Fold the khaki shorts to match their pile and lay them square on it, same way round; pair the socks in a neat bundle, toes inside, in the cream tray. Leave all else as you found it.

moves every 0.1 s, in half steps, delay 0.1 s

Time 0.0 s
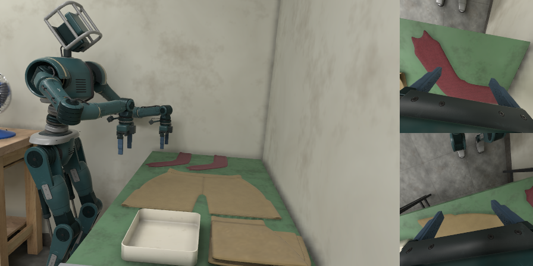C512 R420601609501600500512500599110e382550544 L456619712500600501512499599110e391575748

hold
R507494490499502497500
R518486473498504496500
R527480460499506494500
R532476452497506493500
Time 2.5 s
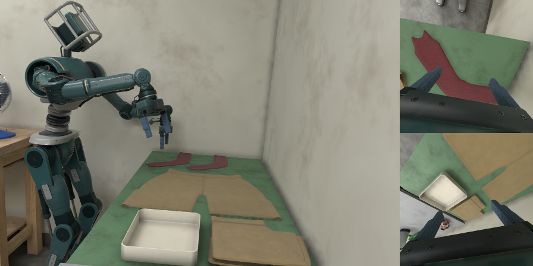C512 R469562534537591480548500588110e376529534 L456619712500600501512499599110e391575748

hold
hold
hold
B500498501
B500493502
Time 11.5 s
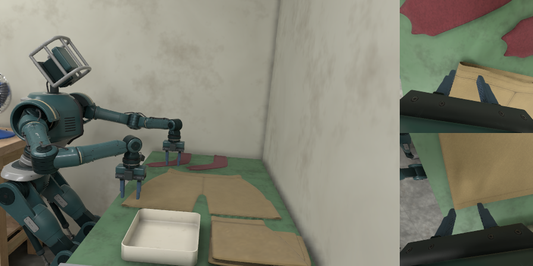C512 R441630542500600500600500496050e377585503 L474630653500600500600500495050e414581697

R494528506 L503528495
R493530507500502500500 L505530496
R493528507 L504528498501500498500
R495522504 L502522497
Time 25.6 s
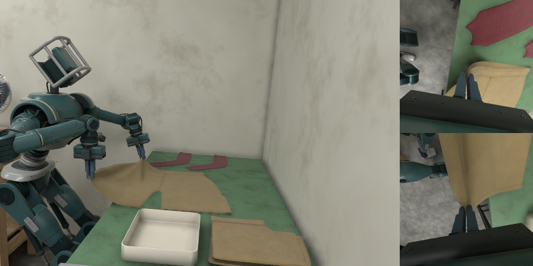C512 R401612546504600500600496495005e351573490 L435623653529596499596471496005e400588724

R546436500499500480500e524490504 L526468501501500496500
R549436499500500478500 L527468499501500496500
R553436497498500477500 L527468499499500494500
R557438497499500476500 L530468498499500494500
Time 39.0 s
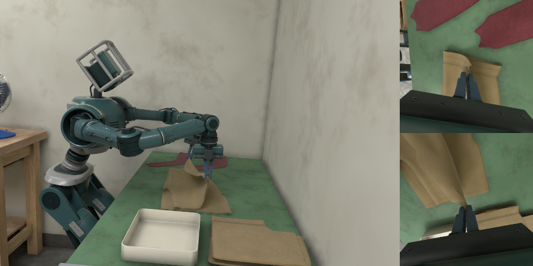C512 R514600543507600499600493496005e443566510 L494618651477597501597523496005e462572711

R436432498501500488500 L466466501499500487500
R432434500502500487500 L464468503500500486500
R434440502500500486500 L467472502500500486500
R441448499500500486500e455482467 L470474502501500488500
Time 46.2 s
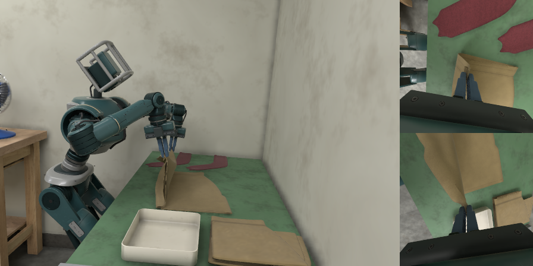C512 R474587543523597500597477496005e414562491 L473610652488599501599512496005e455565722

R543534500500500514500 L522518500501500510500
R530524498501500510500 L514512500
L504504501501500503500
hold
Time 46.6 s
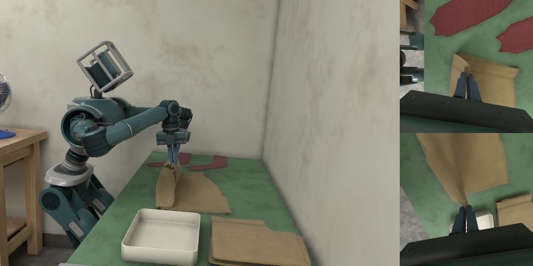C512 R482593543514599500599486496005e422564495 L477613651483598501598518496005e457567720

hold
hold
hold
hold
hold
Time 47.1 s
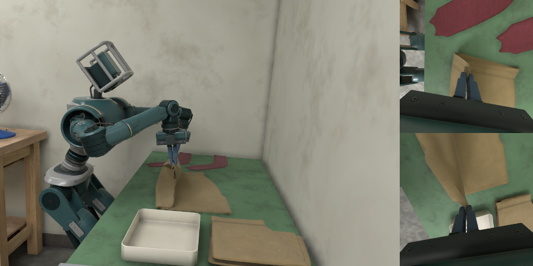C512 R482593543514599500599486496005e422564495 L476613651482598501598518496005e457567720

hold
R516516498498500506500 L512510501499500504500
R533532498498500511500 L522522500500500507500
R542540499498500513500 L524526499501502510500
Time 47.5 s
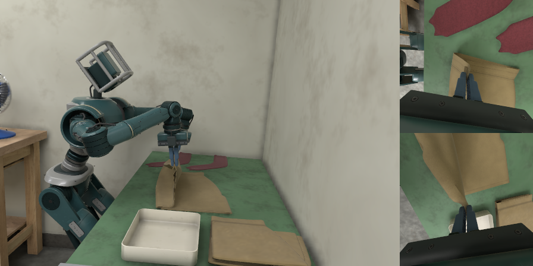C512 R485596542510600499599490496005e425565496 L479615652480598501598520496005e458569718

R539540500499500512500 L523524498501502510500
R536538500501500510500 L523522498499500509500
R537538498501502510500 L523522498500500507500
R537538498501500510500 L522522500500500507500
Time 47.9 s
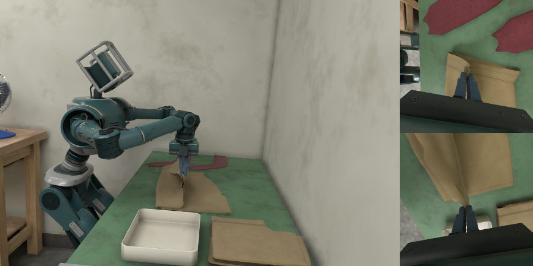C512 R494605542501600500600499495005e433567501 L484620651473596501596527495005e460571715

R536536500500500507500 L520520499500500507500
R534534499500500507500 L520520499500500507500
R534532499500500507500 L520518499501500506500
R534534499499500504500 L520518499501500506500
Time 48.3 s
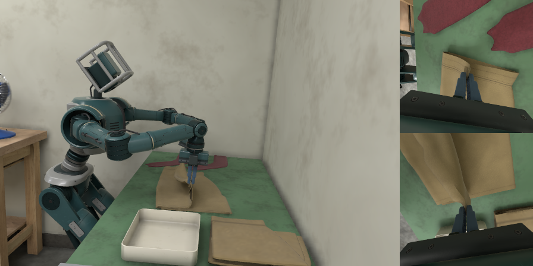C512 R502612542494600500600506496005e439570507 L488625651468595501595532495005e462574711

R532532500501500503500 L519516501499500504500
R532530500501500503500 L519516501499500504500
R532528500 L519516501499500504500
R532530500499500502500 L518516498
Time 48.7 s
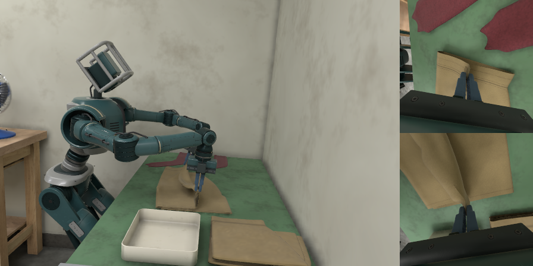C512 R509619542492600500600508496005e444572512 L493629651464593501593536495005e463576707

R530530498 L517514499501500503500
R529528500499500502500 L517514499502500504500
R529526500499500502500 L516514498502500504500
R529524500 L516512498501500503500
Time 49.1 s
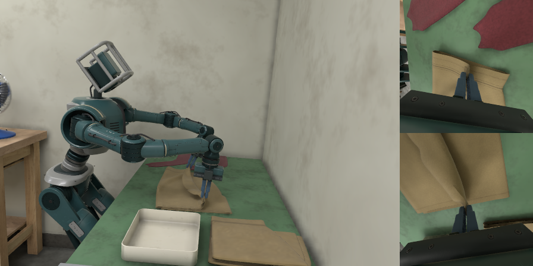C512 R515625542491600500599509496005e448574517 L496631651462593502592538496005e464577704

R527524499 L517512499499500502500
R526524498499500502500 L517510499499500502500
R526524498 L516510498501500503500
R526524501500500500500 L514510500501500503500
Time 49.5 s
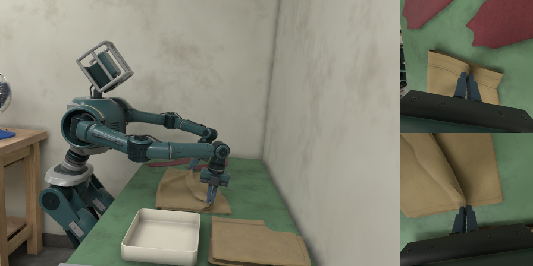C512 R521630542489599500599511496005e452575523 L499634650461592502592540496005e465578700

R524520499 L512510501
R514512500 L507506500
hold
hold
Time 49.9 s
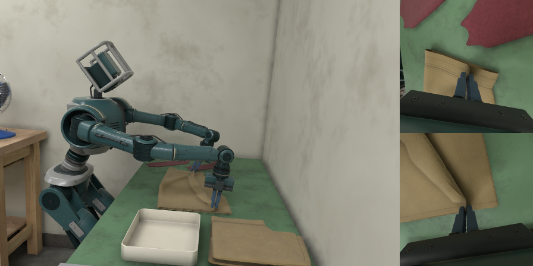C512 R525633542490599500599510496005e456577530 L502635650460591502591540496005e466579697

hold
R506500499 L502500501
R508500498501500498500 L503500499501500503500
R510500499501500496500 L503500499
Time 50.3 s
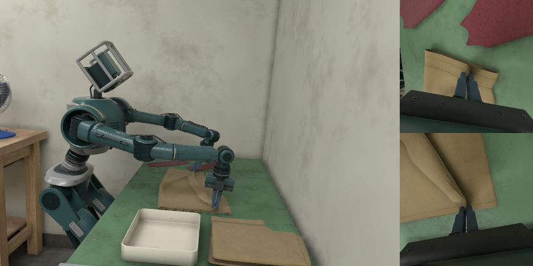C512 R525633542490599500599510496005e456576531 L502635651460591502591540496005e466579697

R511500498499500494500 L503500499
R510500499499500494500 L504500501
R510500499501500496513 L504500501500500500512
R508500498501500496500 L504500501e498492499
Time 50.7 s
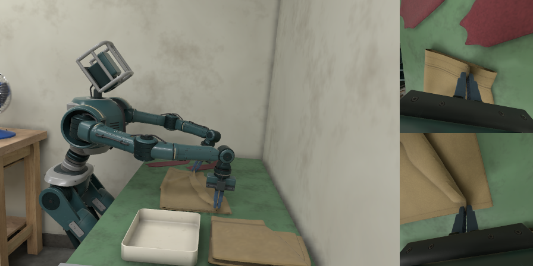C512 R528633542494600500600506496007e456576531 L502635650459591502591541496009e466579695

R509500501501500496523 L506498499499500497521
R509500501499500494500 L506498499
R510502499499500494516 L507500500499500497515
R508500498499500494500 L510498499501500496500
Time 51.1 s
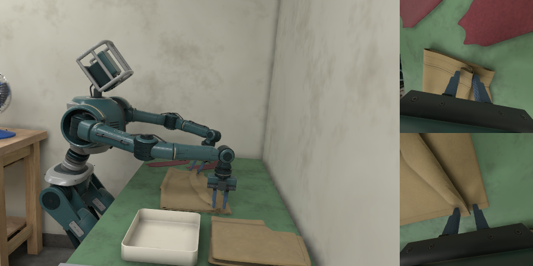C512 R529633542497600500600503496034e456576531 L504635650460592502592540496034e466577695

R508498498500500493511 L510496499500500493511
R508498498 L510496499500500493500
R510500499501500496504 L510498499500500493504
R511498502500500493500 L512498501500500493500
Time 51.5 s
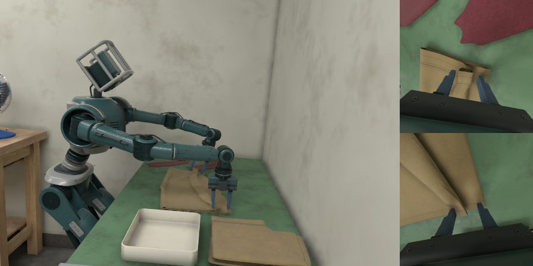C512 R531633541501600500600499496053e456576530 L506634650464593502593536496053e466577695

R507498500 L512496501498498492500
R504500501499500497500
L502500501501500498500
R500500500
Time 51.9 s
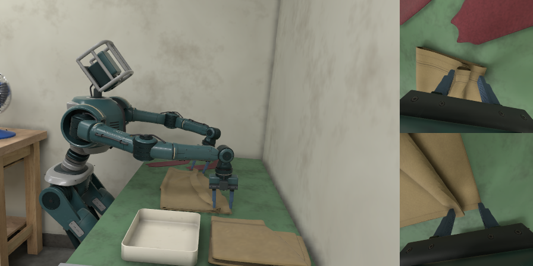C512 R533633542505600500600495496054e456576530 L508634650469595501595531496054e466576696

hold
L500500500499500497500
R503500499501500498500 L501502498499500490500
R506498502502500494500 L501506498498500482500
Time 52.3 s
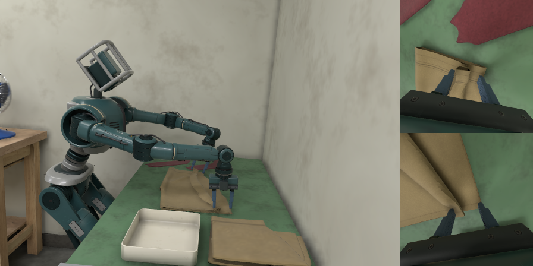C512 R533633541505600500600495496054e456576530 L508634650470596501595530496054e466576697

R508500503500500493500 L501506498499500480500
R509500501499500494500 L501504498499500480500
R510502499499500494500 L501504498499500483500
R512500501500500493500 L503502499500500486500
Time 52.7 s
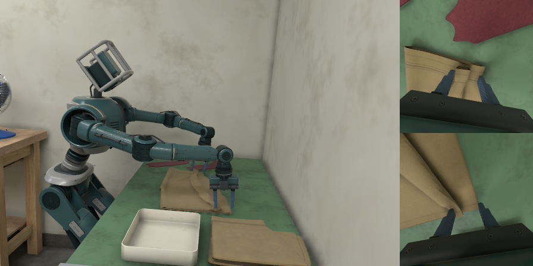C512 R535633542510599500599490496054e455576529 L508635650487599501599514496054e464576704

R513500499500500493500 L507502497499500490500
R516500498499502490500 L511500498498500492500
R518500502499500490500 L516500498498500492500
R518498502499500490500 L520500499500500493500
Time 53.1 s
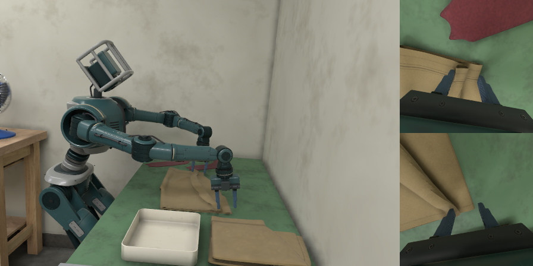C512 R538633542516599499599484495054e455576528 L510636649493600500600507496054e464576705

R521498502499500490500 L524500497500500493500
R522500500501500488500 L527500496500500493500
R521500502501500488500 L526498498500500493500e505492489
R519498501499500490500 L524498497e506488487
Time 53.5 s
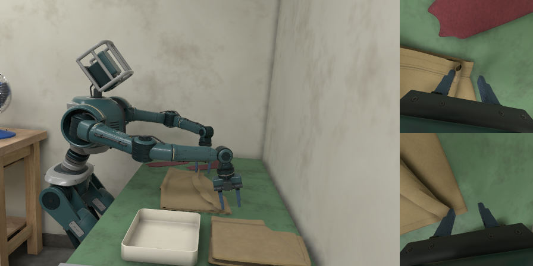C512 R543633542525597499597475495054e455577529 L516635649499600500600501496054e464575703

R519498501498500489500 L524500497499500494500e505496489
R522498500498500489500 L523500498500500493500
R521496502501500488500 L523498498500500493500
R518500502501500488500 L523500498500500493500
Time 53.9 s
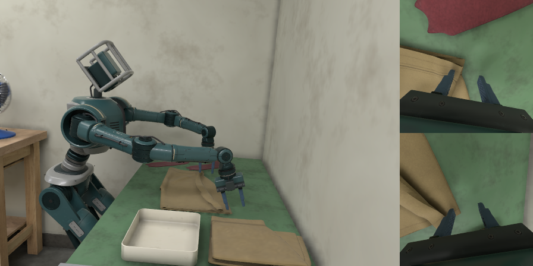C512 R547632542532595498595468496054e455577529 L520635648503600500600497495054e465575701

R520500499499500490500 L523500498500500493500
R520498499499500490500 L523498498500500493500
R521498502499500490500 L523498498500500493500
R518498502499500490500 L521498497500500493500
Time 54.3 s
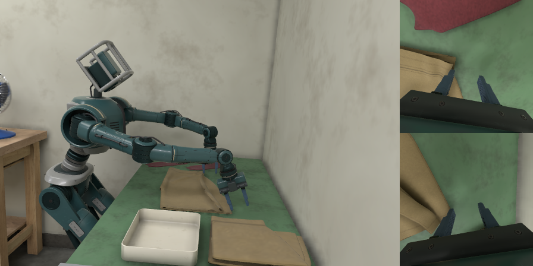C512 R551632542540592498592460496054e455578530 L526635648508600500600492495054e466575699

R511498502 L514500497499500494500
hold
hold
R502500501
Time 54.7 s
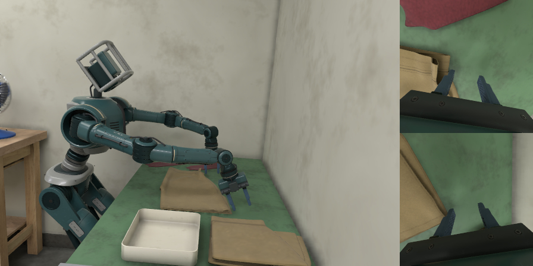C512 R553632542542591498591458496054e456578530 L527635647511599499599489495054e466575698

hold
hold
hold
R498496503497494498503 L497478505501500503500
R494492508494490498500 L492460509500500507500
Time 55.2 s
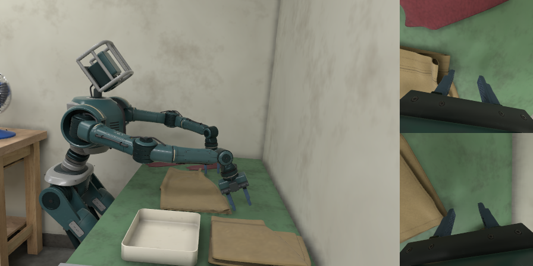C512 R553632543542591498591458496054e455578530 L527635648510599499599490495054e466574699

R493488510491486499500 L487460508500500507500
R492488512489484498500 L480476508502500508500
R491488513488484497500 L469490510502500508500
R490488515488482497500 L459498511500500507500
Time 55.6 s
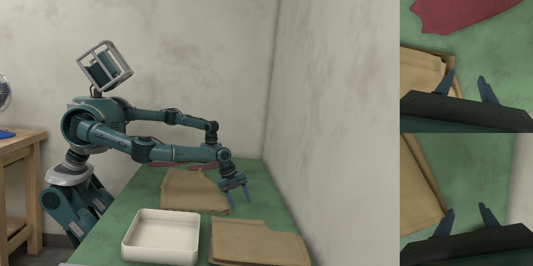C512 R552629545544590497590456508057e455577528 L524628649505600500600495495054e466572700

R489488517488480497500 L454504510500500507500
R488488518487478498500 L458506508500500507500e488498528
R488486521485476497500 L465516505
R486486522485476497500 L476524503
